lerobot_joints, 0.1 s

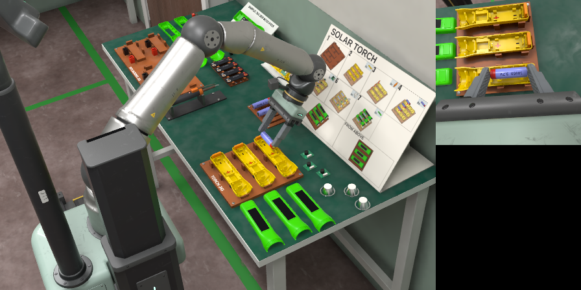R joints 69 55 -20 78 18 89 -4, 140 -478 76, -1 62 -79, 100 1 0, 64. Torso joints 493. Camera -1019 140 1206, 70 -28 -66, -44 -90 -9
{"j1.pos": 68.6, "j2.pos": 55.1, "j3.pos": -20.0, "j4.pos": 77.7, "j5.pos": 18.3, "j6.pos": 89.0, "j7.pos": -3.6, "grip.pos": 58, "t1.pos": 492.7}

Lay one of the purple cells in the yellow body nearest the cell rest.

{"j1.pos": 68.5, "j2.pos": 55.7, "j3.pos": -19.9, "j4.pos": 77.6, "j5.pos": 18.5, "j6.pos": 88.5, "j7.pos": -3.6, "grip.pos": 49, "t1.pos": 492.6}
